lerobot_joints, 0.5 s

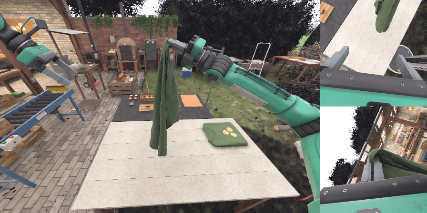R joints 86 47 -65 109 51 -2 -73, 636 -66 813, 46 82 35, 53 7 -84, 3. L joints 100 63 -63 92 117 -96 -29, 574 341 703, 20 -54 -82, -94 -35 1, 110. Torso joints 854. Base. Head -2 36. Camera 144 -2 860, 81 -3 -59, -4 -100 0
{"right_j1.pos": 85.8, "right_j2.pos": 46.9, "right_j3.pos": -64.6, "right_j4.pos": 108.7, "right_j5.pos": 51.3, "right_j6.pos": -1.6, "right_j7.pos": -73.0, "right_grip.pos": 2, "left_j1.pos": 100.3, "left_j2.pos": 62.7, "left_j3.pos": -63.1, "left_j4.pos": 92.1, "left_j5.pos": 117.4, "left_j6.pos": -96.2, "left_j7.pos": -29.0, "left_grip.pos": 100, "t1.pos": 854.0, "forward.pos": 0.0, "left.pos": 0.0, "turn_left.pos": 0.0, "pan.pos": -2.3, "tilt.pos": 36.1}

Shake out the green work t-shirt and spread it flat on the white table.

{"right_j1.pos": 91.4, "right_j2.pos": 47.0, "right_j3.pos": -68.6, "right_j4.pos": 107.0, "right_j5.pos": 62.7, "right_j6.pos": -2.8, "right_j7.pos": -61.3, "right_grip.pos": 0, "left_j1.pos": 100.3, "left_j2.pos": 62.7, "left_j3.pos": -63.1, "left_j4.pos": 92.1, "left_j5.pos": 117.4, "left_j6.pos": -96.2, "left_j7.pos": -29.0, "left_grip.pos": 100, "t1.pos": 854.0, "forward.pos": -0.1, "left.pos": -0.1, "turn_left.pos": 0.0, "pan.pos": -2.3, "tilt.pos": 36.1}
